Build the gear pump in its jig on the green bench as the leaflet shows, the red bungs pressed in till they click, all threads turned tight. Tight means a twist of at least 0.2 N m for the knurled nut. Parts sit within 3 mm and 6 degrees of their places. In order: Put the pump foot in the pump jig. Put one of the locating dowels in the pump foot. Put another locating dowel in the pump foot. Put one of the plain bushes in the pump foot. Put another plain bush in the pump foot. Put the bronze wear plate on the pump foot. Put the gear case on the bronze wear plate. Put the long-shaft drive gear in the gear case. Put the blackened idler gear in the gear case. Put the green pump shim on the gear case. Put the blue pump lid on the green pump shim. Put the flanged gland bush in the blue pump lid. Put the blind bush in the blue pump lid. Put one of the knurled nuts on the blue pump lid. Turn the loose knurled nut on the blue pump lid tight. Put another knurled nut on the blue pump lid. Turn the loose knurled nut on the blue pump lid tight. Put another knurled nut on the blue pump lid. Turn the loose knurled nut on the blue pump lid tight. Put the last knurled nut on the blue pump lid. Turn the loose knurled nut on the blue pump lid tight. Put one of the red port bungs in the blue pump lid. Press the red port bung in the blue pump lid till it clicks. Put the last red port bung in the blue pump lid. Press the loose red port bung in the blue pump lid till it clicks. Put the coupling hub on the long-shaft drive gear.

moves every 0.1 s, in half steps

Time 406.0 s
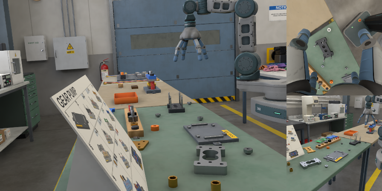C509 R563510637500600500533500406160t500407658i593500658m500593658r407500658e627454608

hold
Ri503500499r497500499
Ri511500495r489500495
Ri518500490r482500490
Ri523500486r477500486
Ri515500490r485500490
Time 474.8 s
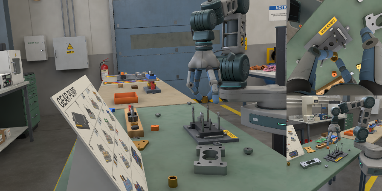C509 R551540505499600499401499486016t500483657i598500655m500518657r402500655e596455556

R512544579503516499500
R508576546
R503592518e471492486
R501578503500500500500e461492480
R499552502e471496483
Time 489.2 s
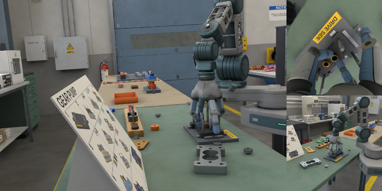C509 R553566505499600498400499492018t500483657i598500656m500520657r402500656e588455550

Rt500495500m500504500
hold
Rm500501500
hold
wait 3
R500496500t500492501i506500497m500505500r494500497
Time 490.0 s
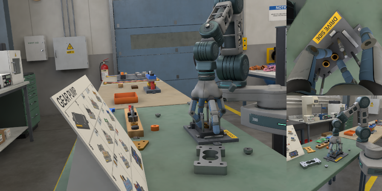C509 R553566505499600498400499492025t500479656i598500656m500523657r402500656e588455550

R497478501t500489501i515500491m500507500r485500492
R489460498498496499500t500492501i515500491r482500489
R458462492500482500500t500497500i514500491r486500490
R425474486501466498500i513500490r490500492
R406492482501458498500i511500491r491500492
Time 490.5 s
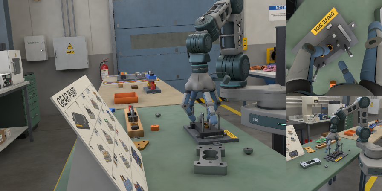C509 R545558503500600498402499479041t500469657i616500645m500530657r384500644e587455549

R402502485500456500500
R402508485502456501500i504500496r495500496
R401508484502456501500i502500498r498500499
R402508482501456503500r499500499
R403508483501456503500
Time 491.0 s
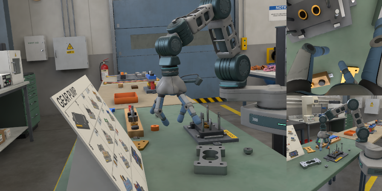C509 R519560499501600499419501442041t500469657i623500638m500530657r376500638e569461538

R403508483501456503500
R402510482501456503500
R401508484501456503500
R403508483501456503500
R403510483501458503500
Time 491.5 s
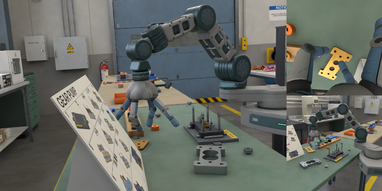C509 R493562495501600500449501414041t500469657i623500638m500530657r376500638e552472528

R408514483501460503500
R431520487501470503500e451558476
R458522492499482502500
R481514496499492502500
hold
